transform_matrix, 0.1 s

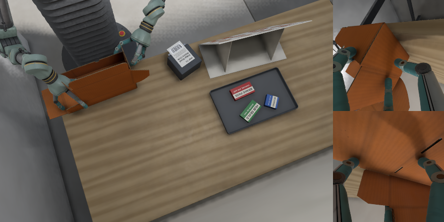R 537 -144 836, 43 26 -86, -8 96 25, 134, tips 0 -75 147, 65 37 147, -65 38 147. L 463 144 871, 54 -69 -48, 13 63 -76, 78, tips 0 23 147, 67 -40 144, -34 -20 146. Base. Camera 1011 73 1956, -24 12 -96, 37 93 2
right matrix: -0.898 -0.080 0.432 0.537 0.041 0.964 0.263 -0.144 -0.438 0.254 -0.862 0.836; gripper: 0.134; thumb: 0.000 -0.075 0.147; index: 0.065 0.037 0.147; middle: -0.065 0.038 0.147
left matrix: -0.833 0.126 0.539 0.463 -0.351 0.632 -0.691 0.144 -0.428 -0.764 -0.482 0.871; gripper: 0.078; thumb: 0.000 0.023 0.147; index: 0.067 -0.040 0.144; middle: -0.034 -0.020 0.146
base: 0.000 0.000 0.000

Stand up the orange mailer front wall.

right matrix: -0.894 -0.094 0.437 0.535 0.032 0.962 0.273 -0.142 -0.446 0.258 -0.857 0.816; gripper: 0.139; thumb: 0.000 -0.079 0.146; index: 0.070 0.031 0.146; middle: -0.064 0.042 0.146
left matrix: -0.834 0.119 0.538 0.467 -0.354 0.633 -0.688 0.145 -0.423 -0.765 -0.486 0.869; gripper: 0.074; index: 0.059 -0.039 0.146; middle: -0.035 -0.022 0.147
